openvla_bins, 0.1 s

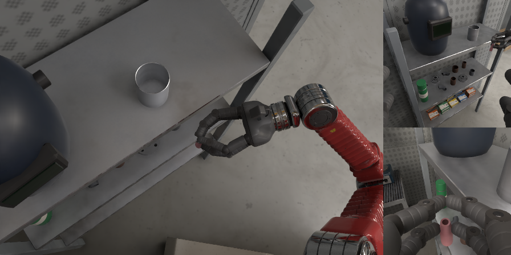R 26 21 791, -95 27 17, -22 -94 26, 0, tips 19 -7 146, 18 6 146, -18 12 147, -18 -16 146. L -208 463 409, -8 -79 61, 99 -2 11, 126, tips 18 74 147, 18 -74 147, -18 -74 147, -18 74 147. Camera 1197, 10 -28 -96

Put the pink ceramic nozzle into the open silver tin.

125 116 115 129 135 125 0 128 128 128 128 128 128 128 128 128 128 128 128 128 128 128 128 128 128 255 128 128 128 128 128 128 128 128 128 128 128 128
